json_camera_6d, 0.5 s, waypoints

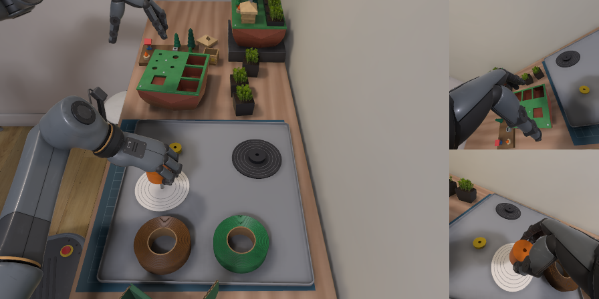R -150 37 727, 1 44 90, 99 13 -7, 47, tips 17 16 123, 26 79 124, 6 80 124, -15 73 121. L -206 -273 781, -2 65 76, -96 20 -19, 96, tips 17 13 122, 29 -106 123, 6 -107 125, -18 -107 121. Camera 670, 2 -65 -76
{"right": {"position": [-0.150, 0.037, 0.727], "rotation": [0.147, -0.889, 0.433, 0.989, 0.127, -0.075], "gripper": 0.047, "thumb": [0.017, 0.016, 0.123], "index": [0.026, 0.079, 0.124], "middle": [0.006, 0.080, 0.124], "ring": [-0.015, 0.073, 0.121]}, "left": {"position": [-0.206, -0.273, 0.781], "rotation": [0.277, 0.733, -0.621, -0.961, 0.200, -0.192], "gripper": 0.096, "thumb": [0.017, 0.013, 0.122], "index": [0.029, -0.106, 0.123], "middle": [0.006, -0.107, 0.125], "ring": [-0.018, -0.107, 0.121]}}

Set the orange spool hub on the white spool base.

{"right": {"position": [-0.151, 0.069, 0.765], "rotation": [0.155, -0.885, 0.439, 0.988, 0.131, -0.084], "gripper": 0.032, "thumb": [0.018, 0.034, 0.120], "index": [0.026, 0.067, 0.123], "middle": [0.006, 0.073, 0.123], "ring": [-0.015, 0.074, 0.121]}, "left": {"position": [-0.206, -0.273, 0.782], "rotation": [0.277, 0.733, -0.621, -0.961, 0.200, -0.192], "gripper": 0.096, "thumb": [0.017, 0.013, 0.122], "index": [0.029, -0.106, 0.123], "middle": [0.006, -0.107, 0.125], "ring": [-0.018, -0.107, 0.121]}}
